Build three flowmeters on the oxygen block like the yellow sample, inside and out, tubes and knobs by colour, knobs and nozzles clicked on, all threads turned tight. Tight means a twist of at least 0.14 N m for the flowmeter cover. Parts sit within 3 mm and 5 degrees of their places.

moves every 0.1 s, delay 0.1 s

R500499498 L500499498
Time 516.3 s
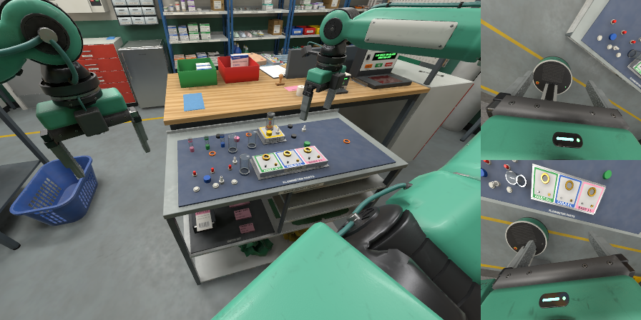C541 R561574382499600500579500562110e627519316 L441569321500600499578500562110e381526251 E462541

B501498499
B503491495
B506482489
B510473484
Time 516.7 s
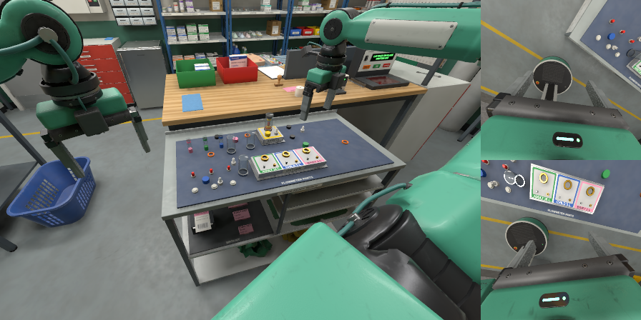C541 R562574383500600500579500562110e627519317 L441569321501600500578500562110e381526251 E462541

R503501502 B513465480
B515457476
B516450471
B518444468
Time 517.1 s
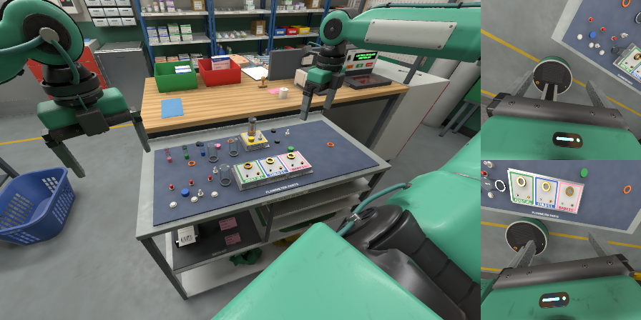C541 R562574383500600500579500562110e625519315 L441569321501600499578500562110e380526248 E462541

B520440465
B521437463
B521435462
B521434462
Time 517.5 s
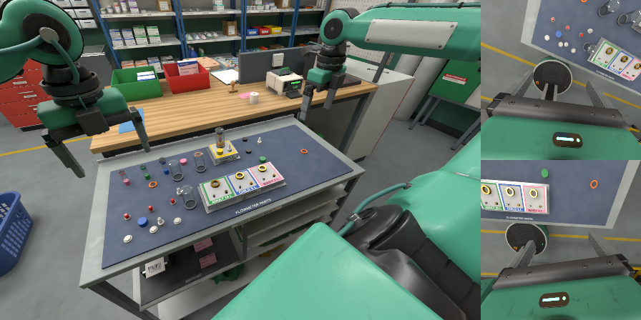C542 R562574382499600500579500562110e627519316 L441569321500600499578500562110e381526251 E462541

B521434462
B521436463
B520439465
B519444467
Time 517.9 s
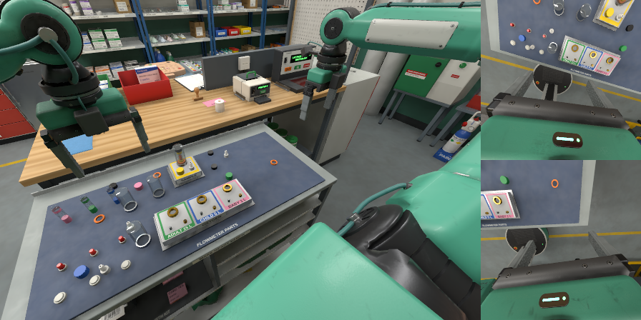C542 R561574382499600500579501562110e623519314 L441569320500600499578500562110e378526246 E462541

B517450470
B515456474
B513463479
B510471483
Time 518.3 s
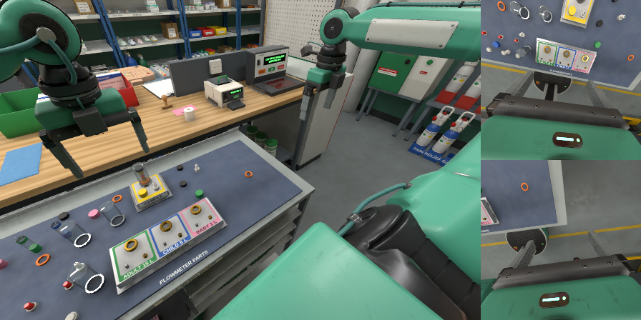C542 R561574382499600500579501562110e624519314 L441569320500600499578500562110e379526247 E462541

B507480488
B504489493
hold
hold
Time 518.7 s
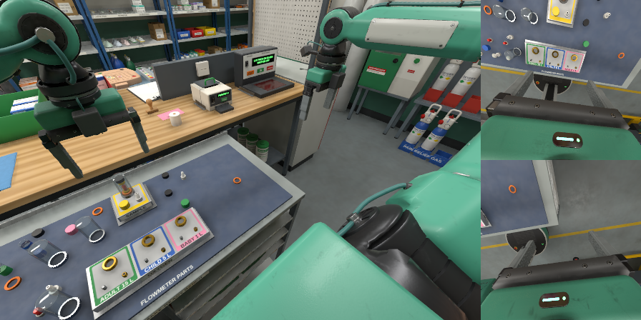C542 R561574382499600500579501562110e626519315 L441569320500600499578500562110e380526250 E462541

hold
hold
hold
E507500
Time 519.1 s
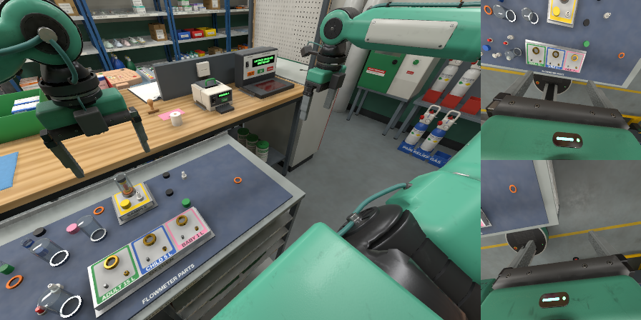C541 R561574382499600500579500562110e627519316 L441569321500600499578500562110e381526251 E462541

E529500
E562500
E594500
E613500
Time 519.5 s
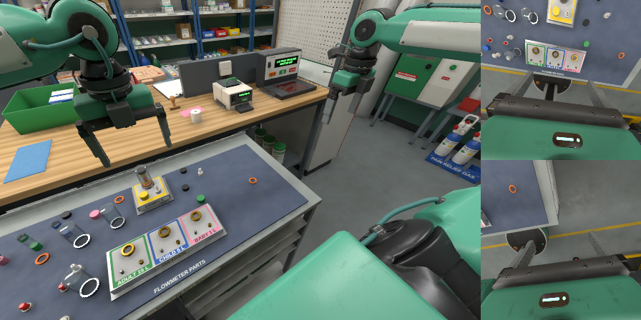C541 R584574372499600500587500549110e639519297 L456569329500600499587500550110e386526269 E471541

E612500
E593500
E559500
hold
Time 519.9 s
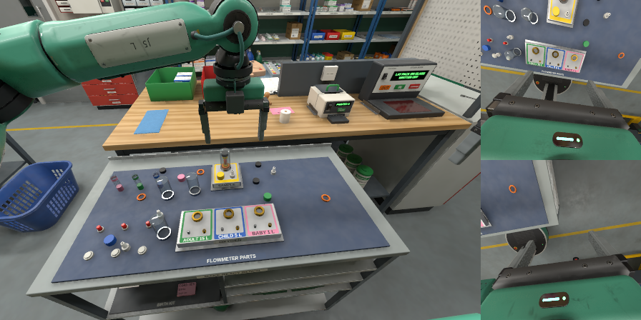C541 R639574323500600500600500506110e655519231 L504569340500600499600500507110e415526317 E496541

L498499499
hold
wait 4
R499499498
R500501498500501501500
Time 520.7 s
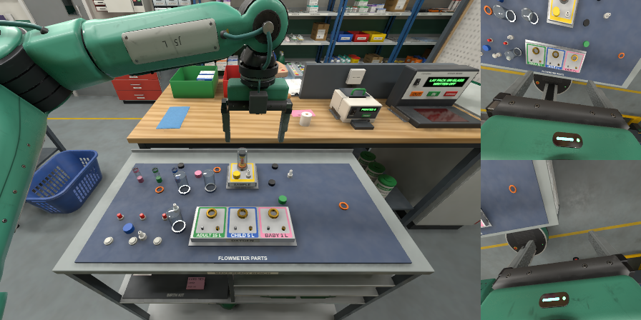C541 R644574314500600500600500500110e655519221 L512569340500600499600500501110e421526323 E500541

R501504497500502502500e504508500
R503508496501503502500e507515499
R503512496501504503500e508518498
R502515496500504504500e509521499
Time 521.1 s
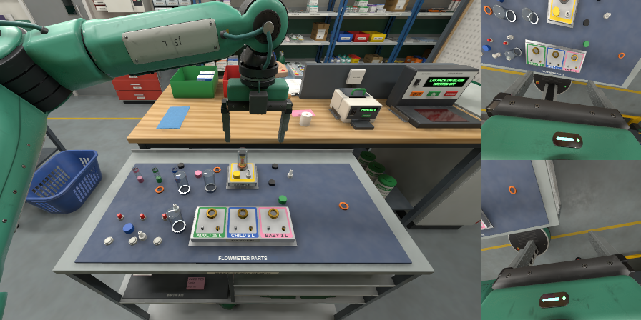C541 R646577313497600501600503496110e656522220 L512569340500600499600500501110e421526323 E500541

R501517497500505504500e511527500
R500520498500505505500e512532501
R497523500500505506500e511534504
R494525503499504506500e511537508
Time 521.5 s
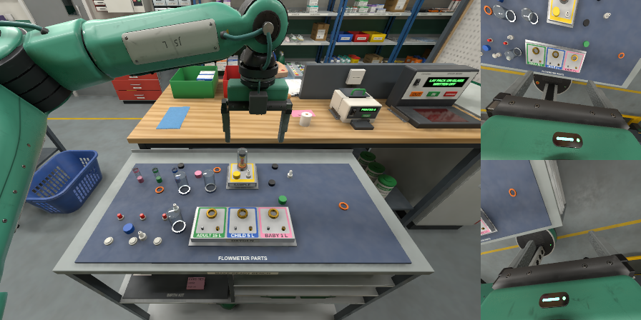C541 R646586313489599502599511489110e660533219 L512569340500600499600500501110e421526323 E500541

R489526507499503505500e511539512
R485526510499502505500e510540516
R480525513499502505500e508539520
R476523516499501504500e505535527
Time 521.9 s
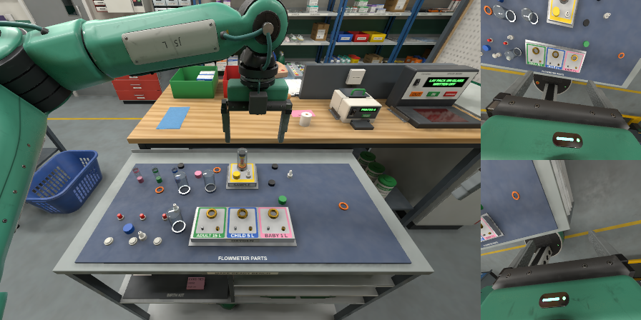C541 R641597317481598501597519485110e665549223 L511570340500600499600500501110e421526323 E500541

R472520519498499503500e504532531
R469517521498498502500
R467513523499498501500e499526538 Le502501501
R465510524499497500500e498521540
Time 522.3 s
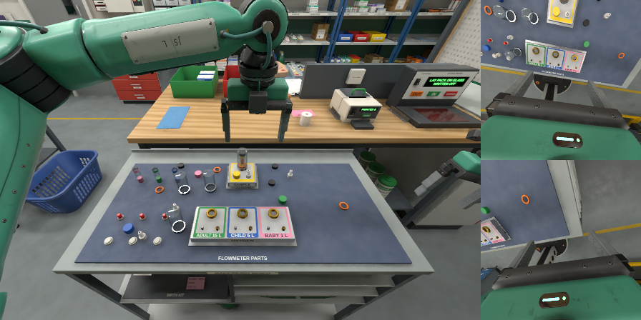C541 R629605325477597498596523486110e666562235 L511569340500600499600500501110e421526322 E500541

R464504524500496498500e495515542
R464502523500496496500e493507543
R465499521500496495500e491502542
R468495520501496495500e490499539
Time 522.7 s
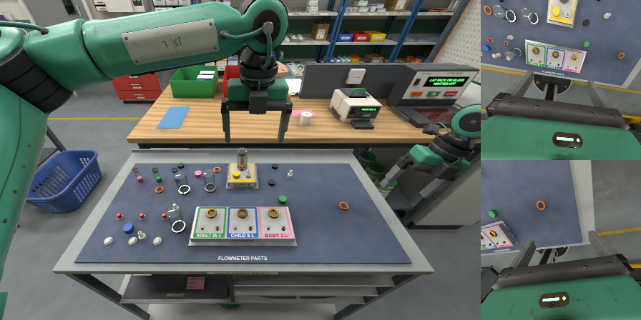C541 R614608336481598496598518491110e664568252 L511569340500600499600500501110e421526322 E500541

R471494518501496494500e490497535
R474493515502497494500e490493531
R477492513502498494500e490491528
R480491511502498494500e490491526
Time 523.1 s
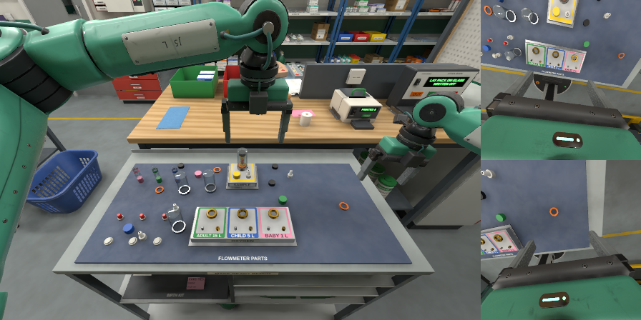C541 R603605343490599497599510496110e660567267 L512569340500600499600500501110e421526322 E500541

R484491509502498494500e491491523
R487492507501498495500e492490517 Le501499500
R490494505501499497500e494492512
R493495503501499498500e496496508
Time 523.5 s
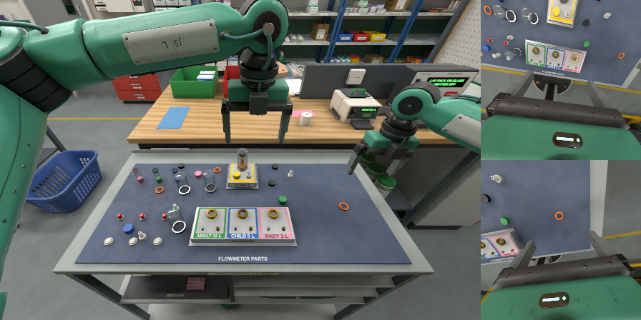C541 R596602348499600499600501499110e656561277 L512569340500600499600500501110e421526322 E500541

R496497501
R498498500500500499500
R499499499
hold
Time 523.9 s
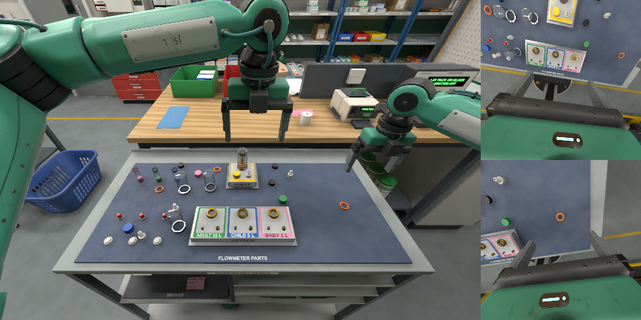C541 R595601348500600499600500499110e655560278 L512569340500600499600500501110e421525322 E500541

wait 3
R498498498
hold
hold
R499499498501500500460 L498499499500500500460
R499504499501500500460 L493502501500500500460
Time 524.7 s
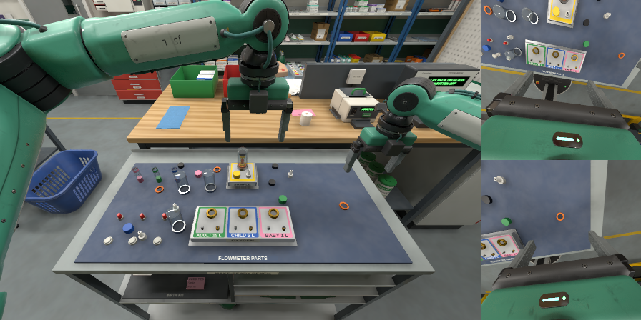C541 R595601348500600500600500499110e655560278 L512569340500600499600500501110e421525322 E500541

R499512499500500500460 L485505504500500500460
R499524499500500500464 L473511509500500500460
R499535499 L461516513
R499543499 L455519515
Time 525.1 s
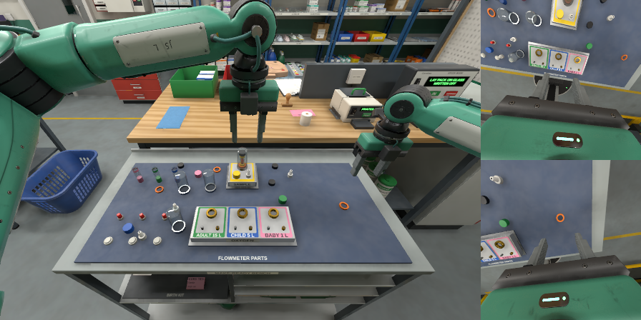C541 R595607348500600500600500499047e655562278 L506571342500600499600500501037e416528322 E500541

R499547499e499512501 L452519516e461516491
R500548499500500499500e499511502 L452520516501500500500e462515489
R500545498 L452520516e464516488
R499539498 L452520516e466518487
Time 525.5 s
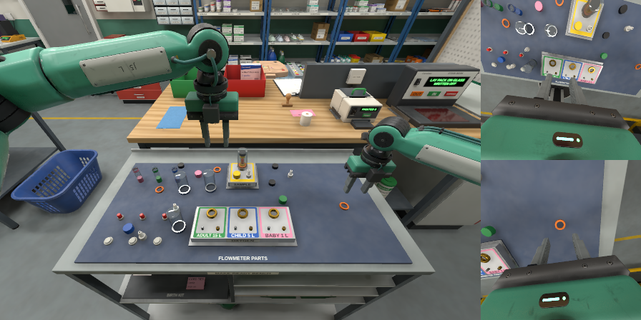C542 R595627348500600500600500500046e656568277 L486581349500600499600500500036e399535318 E500541

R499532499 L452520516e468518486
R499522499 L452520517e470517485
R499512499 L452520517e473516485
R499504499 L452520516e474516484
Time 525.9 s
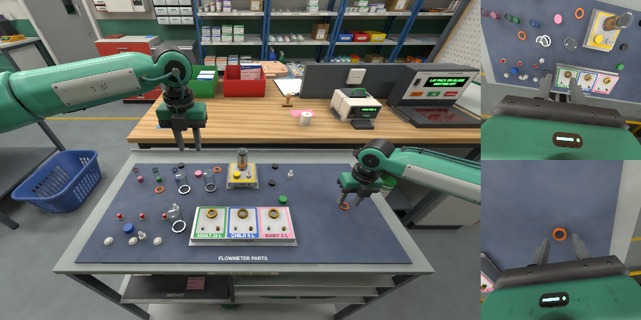C542 R595642348500600500600500500046e655572278 L466590356500600500600500500036e385542311 E500541

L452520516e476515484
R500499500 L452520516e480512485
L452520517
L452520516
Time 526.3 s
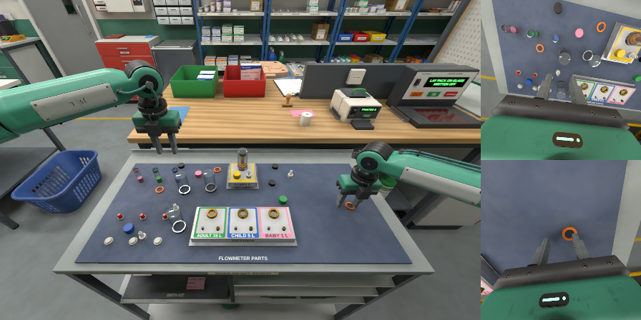C541 R595643348500600500600500500046e655573278 L445599364500600500600500500036e374548304 E500541

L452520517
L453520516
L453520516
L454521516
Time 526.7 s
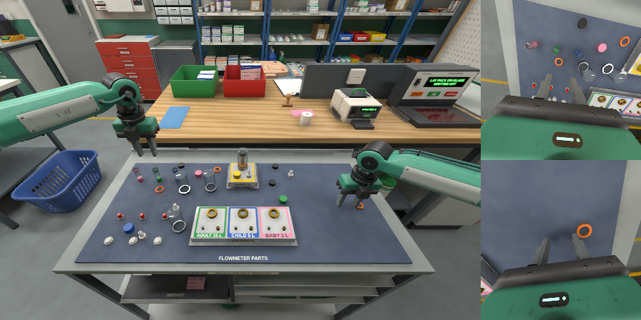C541 R595643348500600500600500500046e655573278 L425608371500600500600500500036e367554298 E500541

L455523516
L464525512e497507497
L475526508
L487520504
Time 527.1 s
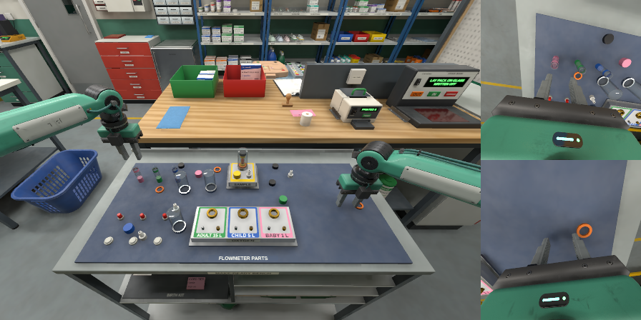C541 R595643348500600500600500500046e655573278 L406618378500600500600500500036e364558295 E500541

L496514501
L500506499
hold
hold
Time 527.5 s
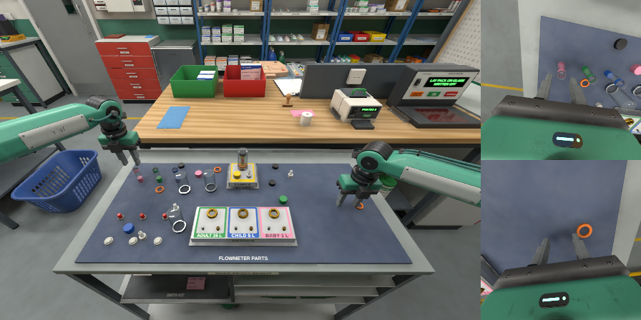C542 R595643348500600500600500500046e655573278 L403625379500600500600500500036e364561295 E500541

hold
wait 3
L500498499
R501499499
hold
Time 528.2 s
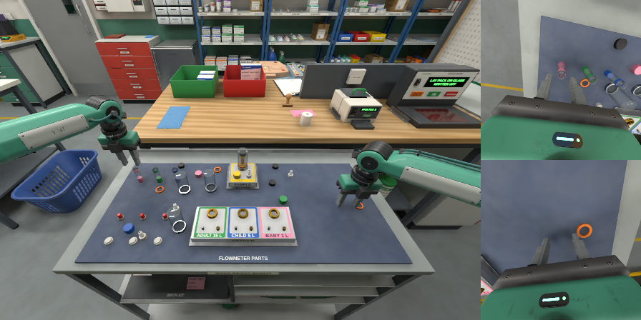C541 R595643348500600500600500500046e655573278 L403625379500600500600500500036e364561295 E500541

hold
hold
R505498500 L501505498
R511495501 L501513498500501500500
R521492502 L501522499
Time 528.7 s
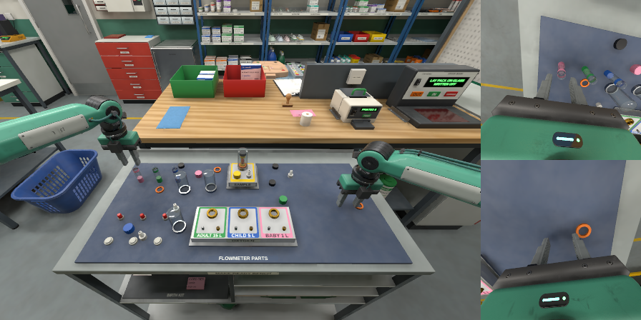C541 R596643348500600500600500500046e655573278 L403626379500600500600500500036e364561295 E500541

R527491503 L501527500
R525497503 L500523499
R519504501 L500514499
R510508500 L500506499
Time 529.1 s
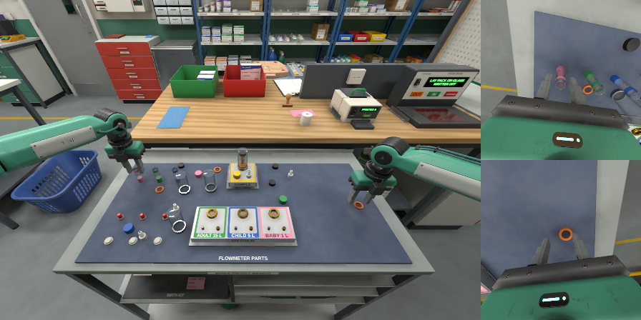C541 R606640350500600500600500500046e658571273 L403636379500600500600500499036e364565295 E500541

R503508499
R500505499
hold
hold
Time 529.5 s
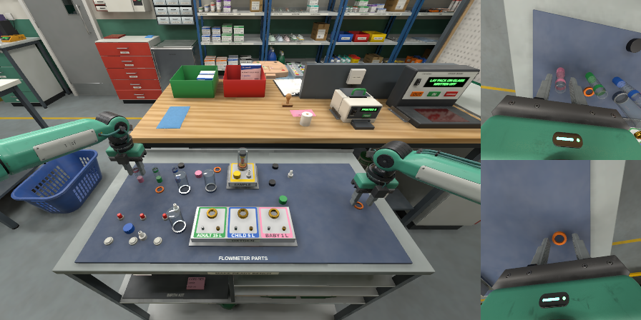C541 R609644350500600500600500500046e658572272 L403638379500600500600500499036e365566296 E500541

hold
hold
L499499499500500500480
hold
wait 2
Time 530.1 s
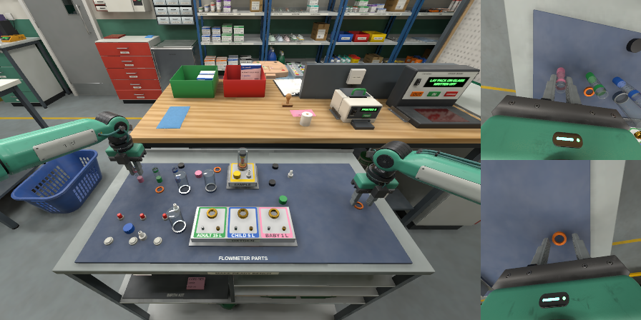C541 R609644350500600500600500500046e658572272 L403638379500600500600500499020e364566295 E500541

L500495499
L500488499500500500495
L501476498
L502462498
L511456495
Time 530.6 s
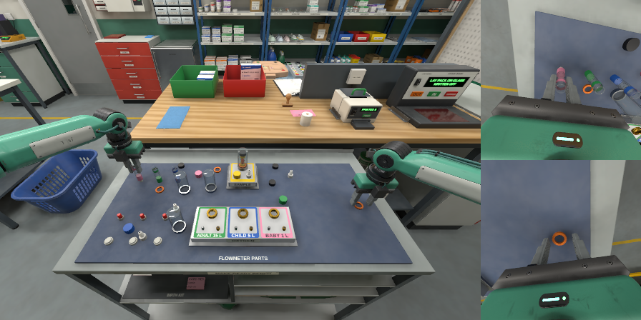C542 R609644350500600500600500500046e658572272 L403633378500600500600500499019e364564295 E500541

L525458490
L538466486e507484507
L546476483
L550485481
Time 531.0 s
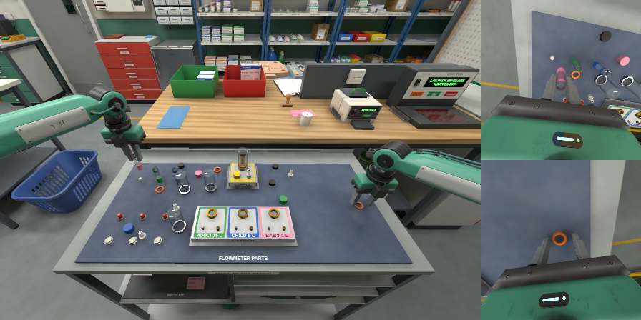C541 R609644350500600500600500500046e658572272 L413616375500600500600500499019e365557296 E500541

L552490481
L552493481
L552496481
L552498480e520496519
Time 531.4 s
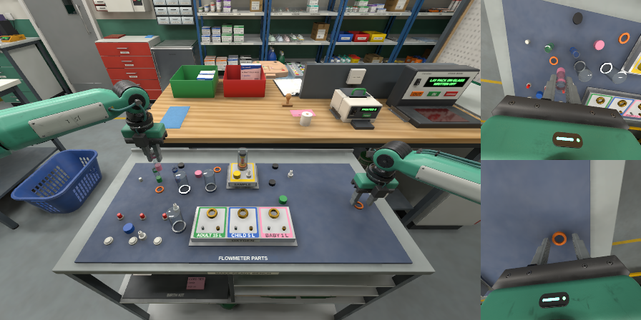C541 R609644350500600500600500500046e658572272 L435611368500600500600500499019e370555301 E500541

L552498480e523494520
L552498481e526494521
L553499481
L553498481
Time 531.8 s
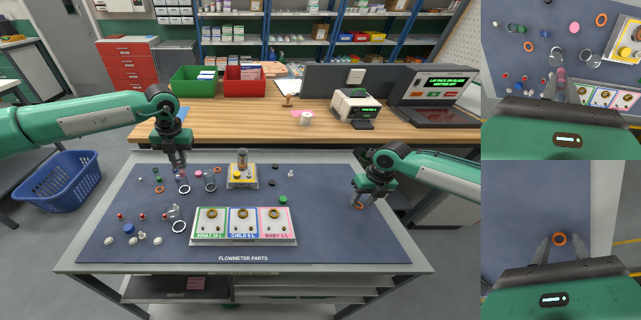C541 R609644350500600500600500500046e658572272 L458611360499600500600501499019e380553310 E500541

L552498480
L552498480501500499500
L552499480
L552499481e541497519
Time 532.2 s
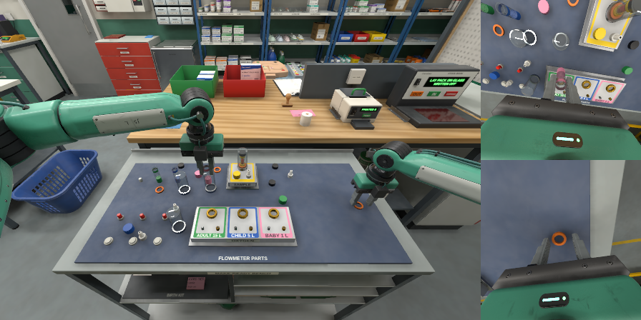C541 R609644350500600500600500500046e658572272 L481610352500600500600500500019e394551319 E500541

L551498481e543495517
L551498480e544496515
L552500480
L552502480
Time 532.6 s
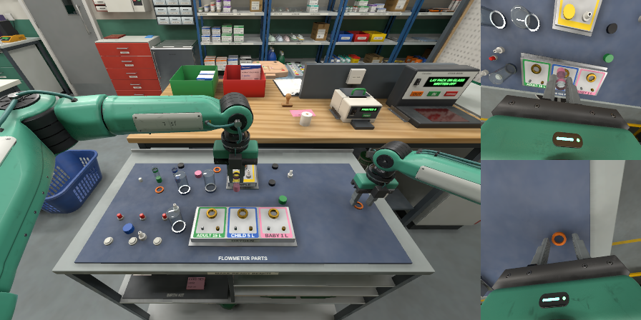C542 R608644350500600500600500500046e657572272 L503610344499600500600501499019e412549326 E500541

L551506481
L544513483500500499500
L533521487
L519523492
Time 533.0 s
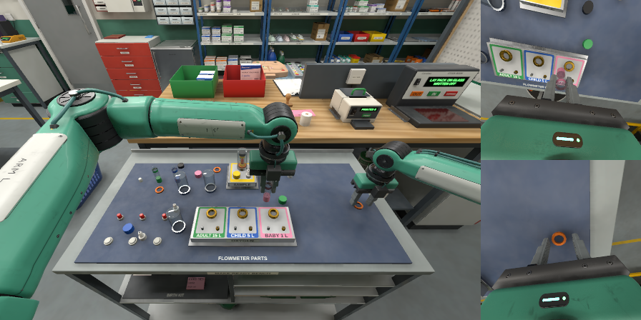C541 R608644350500600500600500500046e657572272 L525613337499600500600501500019e433551331 E500541

L507518496
L500511498
L498504499
hold
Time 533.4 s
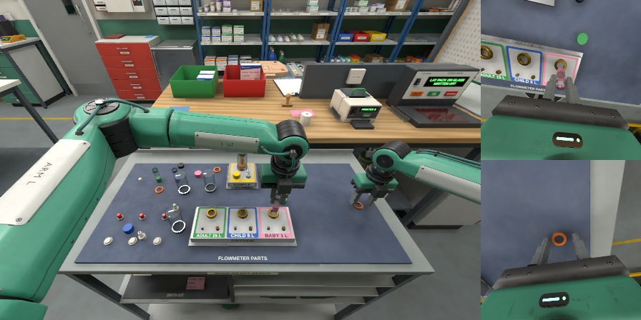C542 R608644350500600500600500500046e657572272 L530621334500600500600500500019e438556331 E500541

hold
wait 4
L498499499
hold
hold
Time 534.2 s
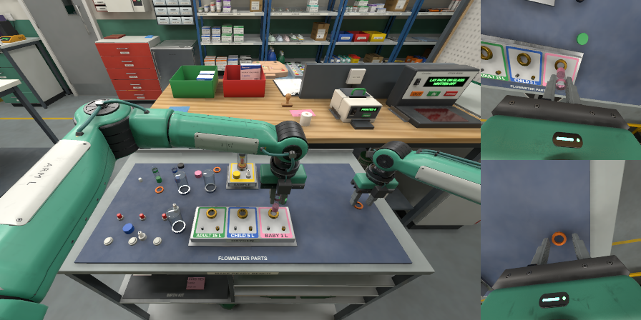C541 R608644350500600500600500500046e657572272 L530622335500600500600500500019e438556331 E500541

hold
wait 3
R497500499 L499506501
R495502498 L498512503
R496504498 L499515502
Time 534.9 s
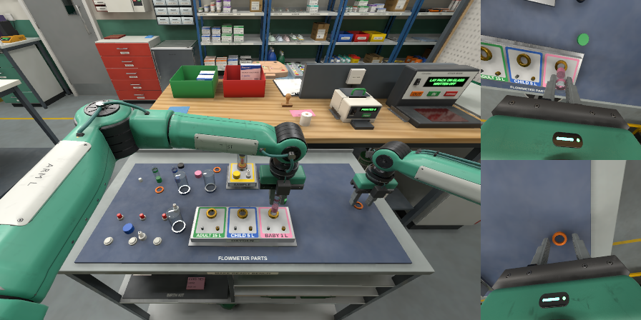C541 R608644350500600500600500500046e657572273 L530623335500600500600500499019e438556332 E500541

R498505499 L499514501
R500503499 L499512500
L499509500
hold
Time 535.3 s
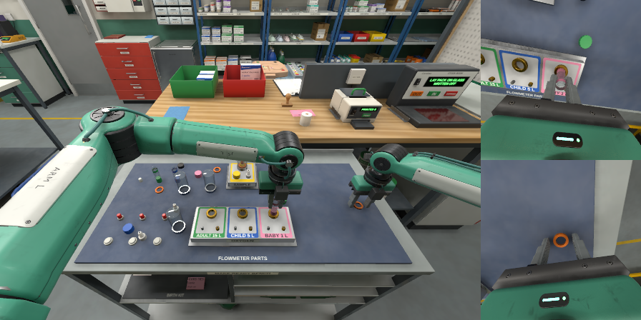C542 R607646350500600500600500500046e657573273 L529629336500600500600500499019e438560332 E500541

L499501499
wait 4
R498499499
hold
hold
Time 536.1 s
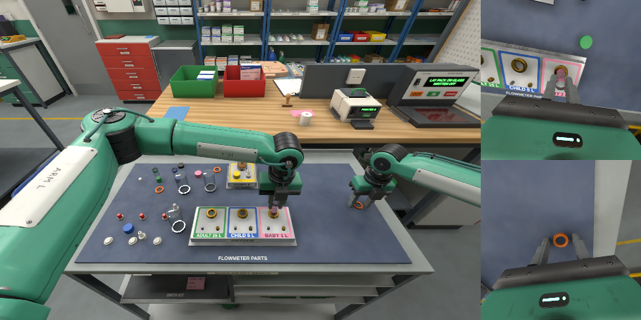C541 R607646350500600500600500500046e657573273 L530630336500600500600500499019e438560332 E500541

hold
L499499499
hold
R499498499
hold
R499498499501499500474 L499499499500500500517
hold
